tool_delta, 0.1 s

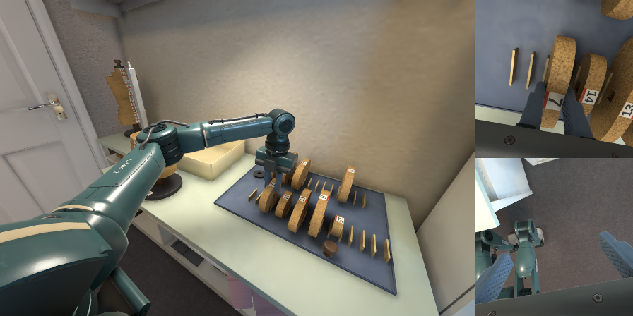R 449 203 -68, 0 100 0, 83 0 -56, 110. L 111 340 448, -1 100 0, 83 1 -55, 21. Base. Head 34 28. Camera 424, 0 47 88, 100 0 0

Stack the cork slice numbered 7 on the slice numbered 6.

L500500498500500500495 E501500
